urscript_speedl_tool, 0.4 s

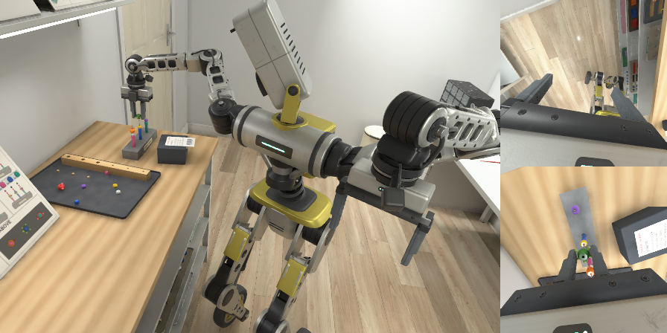R -395 594 1308, 0 100 0, 99 0 -13, 27. L 231 368 418, 0 100 0, -81 0 58, 110. Base. Camera 742, 5 52 85, 99 -10 0

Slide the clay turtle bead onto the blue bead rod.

speedl(in_tool([-0.001, 0.000, 0.060, 0.00, 0.00, 0.00]), a=5) # right
rq_move(204) # right
speedl(in_tool([0.000, 0.000, 0.000, 0.00, 0.00, 0.00]), a=5) # left
rq_move(0) # left
set_base([0.000, 0.000, 0.000])
